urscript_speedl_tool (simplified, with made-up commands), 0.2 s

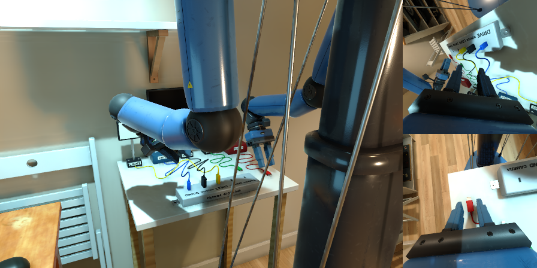R 236 425 903, 21 84 -51, -92 -1 -40, 32. L -61 326 751, 62 72 30, -78 55 30, 36. Base. Camera 1225, 0 33 95, 100 0 0

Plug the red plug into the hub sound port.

right: speedl(in_tool([-0.001, -0.002, 0.004, 0.05, 0.04, -0.02]), a=5)
right: rq_move(169)
left: speedl(in_tool([-0.105, -0.070, -0.037, -0.15, 0.16, -1.28]), a=5)
left: rq_move(158)
set_base([0.000, 0.000, 0.00])
